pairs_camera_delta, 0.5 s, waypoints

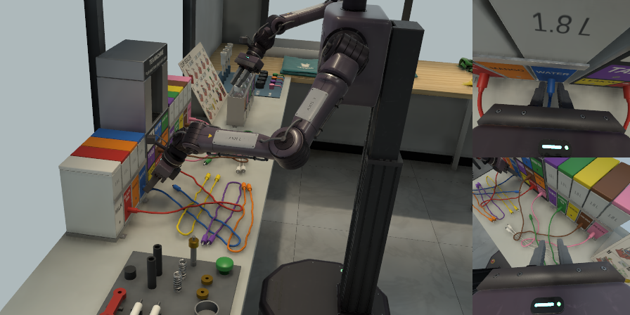R 0 -296 1998, -54 84 -8, -66 -36 66, 24. L -276 91 1602, -61 67 42, 15 -42 89, 24. Base. Camera 1620, 5 -90 -44

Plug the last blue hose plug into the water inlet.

R: position x=+0 y=+0 z=+0 | L: position x=+76 y=-57 z=-29 rotation rx=-0.6 ry=+10.1 rz=+5.0 | base forward=+0 left=+0 turn_left=+0.0
